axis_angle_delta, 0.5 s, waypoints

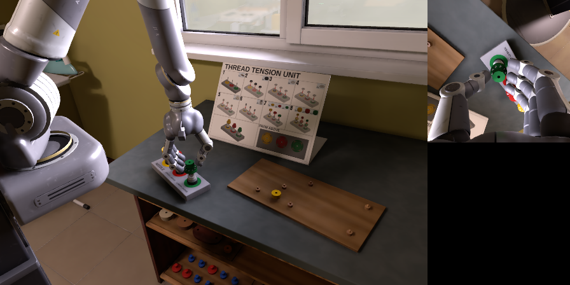R 420 0 867, 0 0 -100, -74 68 0, 33, tips 0 -29 176, 30 27 178, 0 27 178, -30 26 178. Camera -31 -678 1406, 54 66 -51, 74 -67 -9

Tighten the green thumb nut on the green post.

position: 0.1 0.0 -0.1; rotation: 0.00 0.00 1.00 39.6; gripper: 1.0; thumb: 0.0 0.6 0.0; index: 0.0 -0.7 0.0; middle: 0.0 -0.5 0.0; ring: 0.0 -0.5 0.0
